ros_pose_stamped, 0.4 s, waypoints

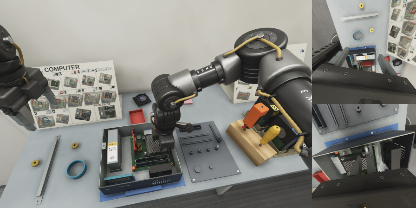R 427 -50 79, -2 0 -100, -99 -11 2, 15. L 430 311 306, 0 0 -100, 97 -23 0, 87. Base. Head -3 47. Camera 130 -4 649, 68 -4 -73, -5 -100 0
right_pose: {position: {x: 0.4268, y: -0.0498, z: 0.0792}, orientation: {x: 0.746, y: -0.666, z: -0.009, w: 0.007}}
right_gripper: {position: 0.0148}
left_pose: {position: {x: 0.4300, y: 0.3108, z: 0.3063}, orientation: {x: 0.784, y: 0.621, z: 0.000, w: 0.000}}
left_gripper: {position: 0.0873}
base: {forward: 0.0000, left: 0.0000, turn_left: 0.000}
head: {pan: -0.051, tilt: 0.819}

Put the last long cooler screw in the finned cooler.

right_pose: {position: {x: 0.4292, y: -0.0930, z: 0.1321}, orientation: {x: 0.731, y: -0.683, z: -0.008, w: 0.006}}
right_gripper: {position: 0.0198}
left_pose: {position: {x: 0.4297, y: 0.3109, z: 0.3064}, orientation: {x: 0.784, y: 0.621, z: 0.000, w: 0.000}}
base: {forward: 0.0001, left: 0.0000, turn_left: 0.000}
head: {pan: -0.049, tilt: 0.821}
